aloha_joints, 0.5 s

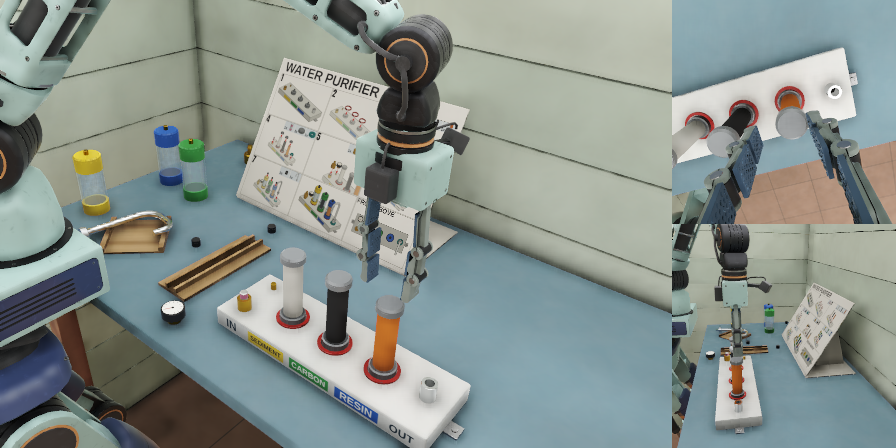R joints 42 31 -27 90 16 63 -72, 284 -462 1033, 1 0 -100, -1 -100 0, 50. Torso joints 377. Base. Camera -239 -770 1471, 68 52 -52, 63 -78 4
[0.730, 0.543, -0.478, 1.568, 0.280, 1.097, -1.265, 0.36, 0.377, 0.000, 0.000, 0.000]

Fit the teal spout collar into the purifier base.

[0.463, 0.349, -0.506, 1.770, 0.191, 1.053, -0.888, 0.36, 0.377, 0.000, 0.000, 0.000]
